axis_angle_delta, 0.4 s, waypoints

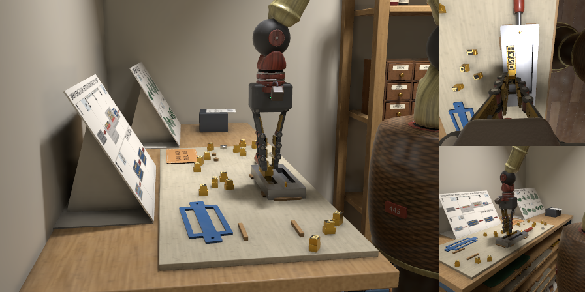R 461 -152 918, 0 0 -100, -92 39 -1, 14. Base. Camera 1088 713 1197, -48 -85 -22, -87 50 -1

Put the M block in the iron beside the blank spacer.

position: -0.1 -0.2 -0.9; gripper: 1.0
base: 0.0 0.0 0.0
